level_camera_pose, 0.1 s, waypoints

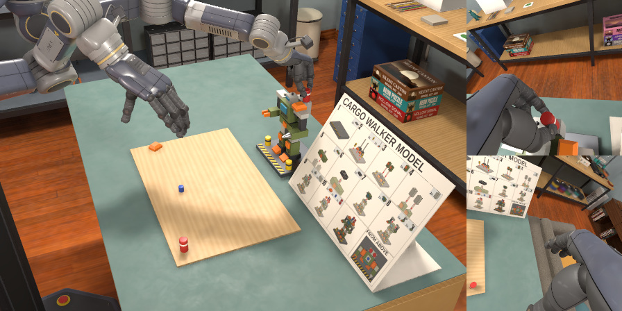R -152 503 808, 0 100 0, 97 0 -25, 96, tips 15 -12 123, 21 106 124, 4 106 125, -13 107 122, -28 104 102. L 200 684 1257, 22 96 -15, -60 1 -80, 5, tips 17 -33 124, 15 -62 125, 7 -45 64, -10 -42 57, -22 -41 51. Base. Camera 914, 0 59 81, 100 1 0
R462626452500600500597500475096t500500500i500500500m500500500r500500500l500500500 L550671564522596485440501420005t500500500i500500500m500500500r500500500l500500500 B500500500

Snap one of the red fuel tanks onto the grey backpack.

R463626452 L550673565521596484440500420000t504464482i508536481r500500499l501501501 B500500501
